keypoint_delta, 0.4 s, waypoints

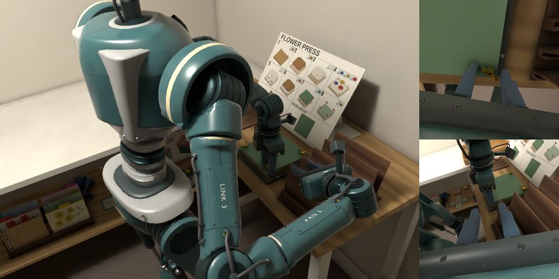R 181 609 675, -29 38 88, 95 -1 32, 32. L 118 742 848, 0 100 -1, 33 -1 -95, 38. Base. Camera 793, -5 60 80, 100 9 0

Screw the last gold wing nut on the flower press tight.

R501501500498498500498499500 L500502501502500548502499452 B500500500
